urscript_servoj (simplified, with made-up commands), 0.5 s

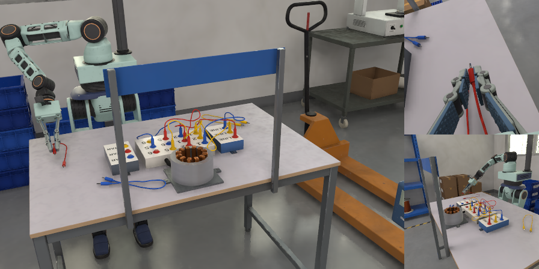R joints 108 90 60 128 27 -27 56, 463 -253 881, 76 0 -65, 0 -100 0, 11. Torso joints 451. Base. Camera 1983 -202 1546, -86 31 -41, 35 94 -3
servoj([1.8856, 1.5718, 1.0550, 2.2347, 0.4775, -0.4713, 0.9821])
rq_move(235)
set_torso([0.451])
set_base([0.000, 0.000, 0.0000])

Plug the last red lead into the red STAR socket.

servoj([1.5494, 0.9827, 0.9138, 2.2027, 0.9691, -0.0984, 0.9141])
rq_move(255)
set_torso([0.453])
set_base([0.000, 0.000, 0.0001])
